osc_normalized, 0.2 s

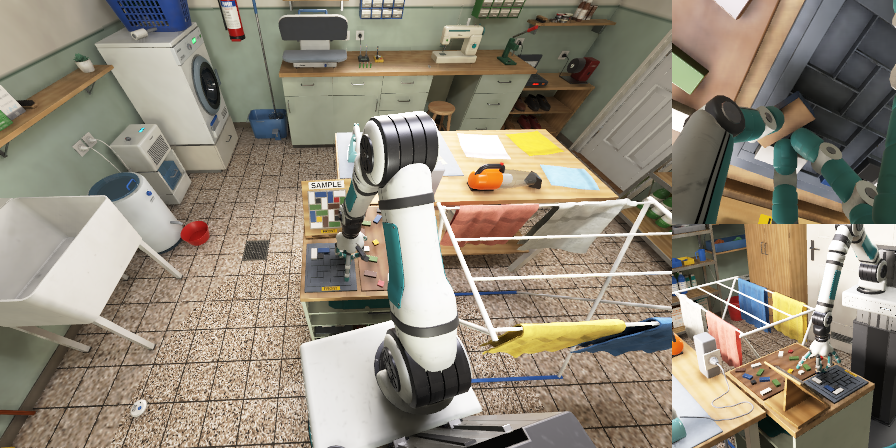R 502 -3 56, 0 0 -100, 61 79 0, 12, tips 0 -14 146, 98 -32 140, 7 12 145, -7 12 145, -100 -33 139. Base. Camera 17 169 885, 61 -15 -78, -24 -97 0

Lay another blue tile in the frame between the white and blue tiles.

[0.069, -0.240, 0.044, -0.002, 0.000, -0.093, 1.00, 0.000, 0.012, -0.002, -0.024, 0.010, 0.014, -0.002, -0.007, -0.007, 0.007, -0.007, 0.000, 0.016, 0.003, 0.011, 0.000, 0.000, 0.000]
